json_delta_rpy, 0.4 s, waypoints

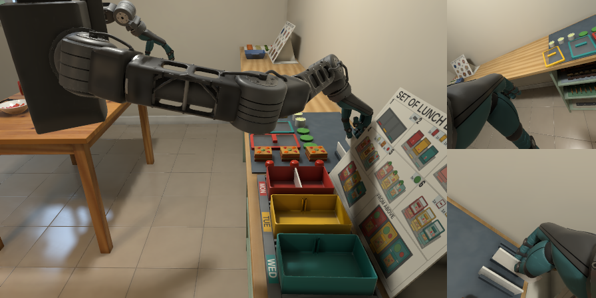R 725 -336 99, 1 0 -100, 85 -53 1, 0, tips 15 40 125, 23 55 126, 7 54 126, -10 40 60. L 381 382 237, 0 0 -100, -100 0 0, 96, tips 15 12 123, 21 -106 124, 4 -106 125, -13 -107 122. Base. Camera -38 -912 495, 43 78 -44, 87 -49 -3

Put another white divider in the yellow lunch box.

{"right": {"position": {"x": -91.8, "y": 18.1, "z": 13.9}, "rotation": {"roll": 0.1, "pitch": 0.2, "yaw": 0.0}, "thumb": {"thumb_x": 1.0, "thumb_y": 12.6, "thumb_z": -4.5}, "index": {"index_x": -1.3, "index_y": -5.0, "index_z": -1.8}, "middle": {"middle_x": -0.7, "middle_y": -7.0, "middle_z": -3.4}, "ring": {"ring_x": 0.0, "ring_y": 1.8, "ring_z": -3.6}}, "left": {"position": {"x": -0.8, "y": 0.0, "z": -0.7}}}
